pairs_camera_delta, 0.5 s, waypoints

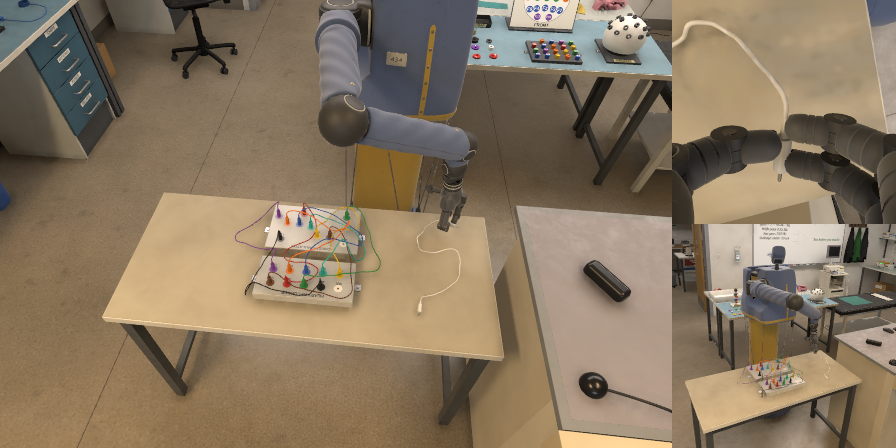R 395 0 1553, 11 69 72, 51 -66 55, 2, tips 0 -13 158, 15 10 158, -15 12 160. Base. Camera 1249, 0 -64 -77

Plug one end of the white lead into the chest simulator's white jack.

position x=-82 y=-45 z=-80 rotation rx=+3.3 ry=+20.1 rz=+8.2 grip=-2 thumb thumb_x=+0 thumb_y=+23 thumb_z=-17 index index_x=+0 index_y=-17 index_z=-10 middle middle_x=+0 middle_y=-21 middle_z=-13 | base forward=+0 left=+0 turn_left=+0.0
